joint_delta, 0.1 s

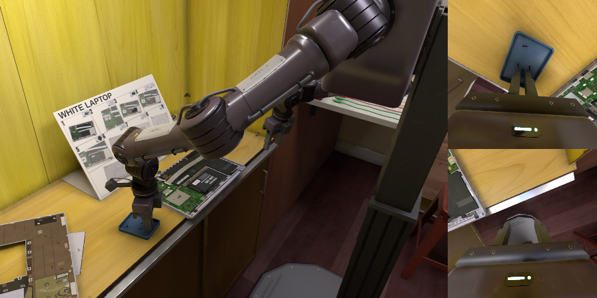R joints -18 25 -24 113 -31 -78 81, 323 -152 845, 16 -5 -99, -32 -95 0, 50. L joints 39 44 -65 58 -59 -20 -60, 468 362 776, 0 0 -100, 50 -86 0, 10. Torso joints 872. Base. Camera -65 881 1501, 42 -73 -54, -85 -52 5

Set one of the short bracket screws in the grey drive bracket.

L497503500507505497502497 B500500500
